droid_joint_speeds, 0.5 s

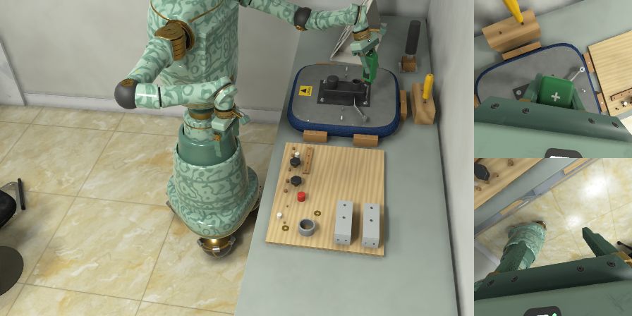R joints 94 87 -90 123 121 -106 69, 358 -407 202, -1 0 -100, 0 -100 0, 110. L joints 70 14 -34 68 73 -114 47, 676 169 232, 40 -10 -91, -30 -96 -2, 42. Torso joints 331. Base. Camera 1085 -1615 1367, -38 65 -66, 89 45 -6

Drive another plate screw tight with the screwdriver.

[0.00, 0.00, 0.00, 0.00, 0.00, 0.00, 0.00, 0.00, -0.01, 0.00, 0.00, 0.01, -0.01, 0.02, -0.02, 0.99, 0.000, 0.000, 0.000, 0.000]
